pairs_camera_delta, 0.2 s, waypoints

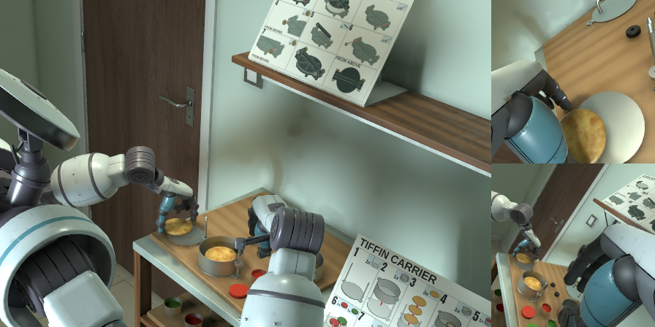R 33 163 1523, -12 60 79, -10 -80 59, 33, tips 22 31 153, 34 84 154, 9 85 154. L -204 176 2163, -6 88 48, -77 27 -58, 66, tips 21 1 153, 22 -117 155, 8 -54 93. Base. Camera 2075, 7 -88 -47

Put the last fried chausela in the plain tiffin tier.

R: position x=+0 y=+0 z=+0 rotation rx=+0.0 ry=-0.2 rz=+0.5 grip=+1 thumb thumb_x=+0 thumb_y=+0 thumb_z=+0 index index_x=+0 index_y=+0 index_z=+0 middle middle_x=-1 middle_y=+0 middle_z=+0 | L: position x=-1 y=+6 z=+4 rotation rx=+0.1 ry=+0.0 rz=-0.1 grip=-1 thumb thumb_x=+0 thumb_y=+0 thumb_z=+0 index index_x=+0 index_y=+0 index_z=+0 middle middle_x=+0 middle_y=+0 middle_z=+0 | base forward=+1 left=+1 turn_left=+0.0
